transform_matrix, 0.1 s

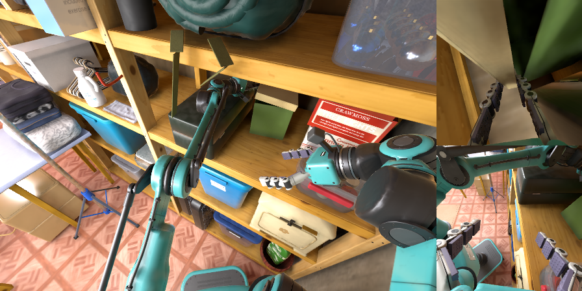R 317 -194 231, 50 55 -67, 66 -74 -11, 116. L 831 -306 219, 46 -88 -14, 4 17 -98, 30. Camera 53 -11 619, 68 -8 -73, -12 -99 0
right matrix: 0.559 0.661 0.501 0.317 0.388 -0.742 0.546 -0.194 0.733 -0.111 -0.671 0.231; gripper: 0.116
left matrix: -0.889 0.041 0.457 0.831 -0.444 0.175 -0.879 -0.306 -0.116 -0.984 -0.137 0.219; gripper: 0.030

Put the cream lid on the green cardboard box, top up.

right matrix: 0.558 0.661 0.502 0.317 0.388 -0.743 0.546 -0.195 0.733 -0.110 -0.671 0.231
left matrix: -0.888 0.049 0.458 0.831 -0.442 0.183 -0.878 -0.306 -0.127 -0.982 -0.141 0.220; gripper: 0.045
